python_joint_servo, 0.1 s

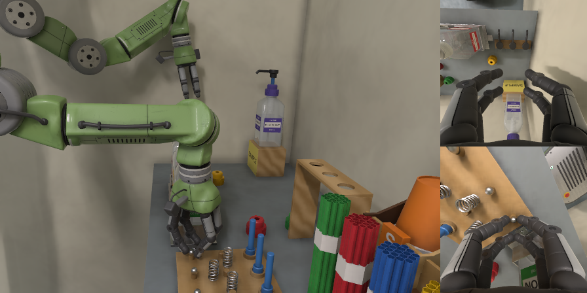R joints 2 -12 27 74 151 105 6, 446 -193 781, 6 6 -100, -75 66 0, 11, tips 18 -13 147, 18 14 147, -18 7 147, -18 -7 147. L joints 17 -3 49 78 124 149 8, 527 314 1024, 21 -2 -98, 11 99 0, 36, tips 18 26 147, 18 -26 146, -18 -26 146, -18 26 146. Torso joints 800. Base. Camera 314 -778 1156, 27 92 -27, 96 -27 5
right.servo_j([0.033, -0.206, 0.476, 1.298, 2.630, 1.827, 0.109])
right.gripper.move(0.011)
right.move_thumb(0.018, -0.013, 0.147)
right.move_index(0.018, 0.014, 0.147)
right.move_middle(-0.018, 0.007, 0.147)
right.move_ring(-0.018, -0.007, 0.147)
left.servo_j([0.301, -0.049, 0.864, 1.354, 2.171, 2.598, 0.139])
left.gripper.move(0.036)
left.move_thumb(0.018, 0.026, 0.147)
left.move_index(0.018, -0.026, 0.146)
left.move_middle(-0.018, -0.026, 0.146)
left.move_ring(-0.018, 0.026, 0.146)
torso.move(0.800)
base.move(0.000, 0.000, 0.000)

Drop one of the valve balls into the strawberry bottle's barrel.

right.servo_j([0.030, -0.208, 0.479, 1.302, 2.627, 1.832, 0.109])
right.gripper.move(0.000)
right.move_thumb(0.018, -0.003, 0.143)
right.move_index(0.018, 0.001, 0.142)
right.move_middle(-0.018, -0.002, 0.141)
right.move_ring(-0.018, 0.003, 0.141)
left.move_thumb(0.019, 0.027, 0.147)
left.move_index(0.018, -0.027, 0.147)
left.move_middle(-0.018, -0.027, 0.147)
left.move_ring(-0.018, 0.027, 0.146)
